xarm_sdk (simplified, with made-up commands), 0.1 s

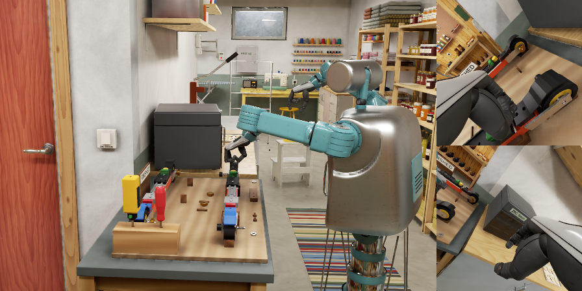R 459 -308 1218, 17 5 -98, 95 26 18, 21, tips 15 22 125, 15 72 126, 6 44 74. L 561 72 1003, 0 0 -100, -86 -52 0, 0, tips 21 -44 81, 17 -50 125, 7 -44 74. Base. Camera -410 1676 1495, 54 -82 -21, -83 -55 1
right.set_servo_cartesian([459.1, -307.6, 1218.2, 169.7, 0.1, 105.1])
right.set_gripper_position(189)
right.move_thumb(15.4, 21.5, 124.6)
right.move_index(15.4, 72.1, 125.6)
right.move_middle(5.9, 43.5, 73.9)
left.set_servo_cartesian([560.9, 71.7, 1003.1, 179.9, -0.1, -58.8])
left.set_gripper_position(0)
left.move_thumb(21.4, -43.6, 80.6)
left.move_index(17.0, -50.5, 125.4)
left.move_middle(6.6, -44.0, 73.9)
base.move(0.0, 0.0, 0.0)

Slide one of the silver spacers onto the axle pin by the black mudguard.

right.set_servo_cartesian([459.5, -307.7, 1217.5, 169.8, 0.1, 105.1])
right.set_gripper_position(191)
right.move_thumb(15.6, 21.3, 124.6)
right.move_index(15.3, 71.9, 125.6)
right.move_middle(5.7, 43.8, 73.6)
left.set_servo_cartesian([561.6, 72.3, 1003.8, 179.8, -0.1, -58.8])
left.move_thumb(21.3, -43.8, 80.7)
left.move_index(17.0, -48.2, 124.9)
left.move_middle(6.6, -44.0, 73.8)
base.move(0.3, 0.0, 0.0)
